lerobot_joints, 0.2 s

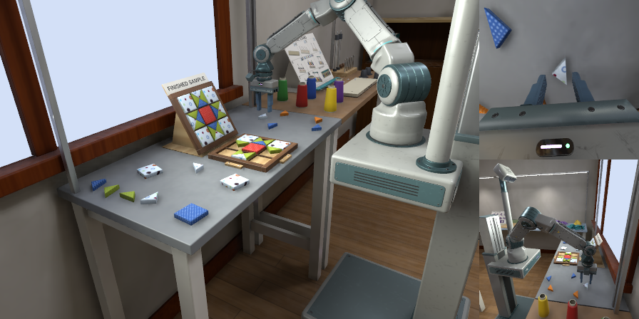R joints 42 52 44 89 -41 56 -73, 616 -132 885, 0 1 -100, 100 -2 0, 43. Torso joints 516. Base. Camera -170 1061 1300, 56 -72 -41, -80 -60 -4
{"j1.pos": 41.8, "j2.pos": 51.9, "j3.pos": 44.4, "j4.pos": 89.4, "j5.pos": -41.1, "j6.pos": 56.1, "j7.pos": -73.4, "grip.pos": 39, "t1.pos": 515.7, "forward.pos": 0.0, "left.pos": 0.0, "turn_left.pos": 0.0}

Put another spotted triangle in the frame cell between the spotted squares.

{"j1.pos": 41.7, "j2.pos": 52.1, "j3.pos": 44.2, "j4.pos": 89.4, "j5.pos": -41.2, "j6.pos": 55.8, "j7.pos": -73.2, "grip.pos": 39, "t1.pos": 515.6, "forward.pos": 0.0, "left.pos": 0.0, "turn_left.pos": 0.0}
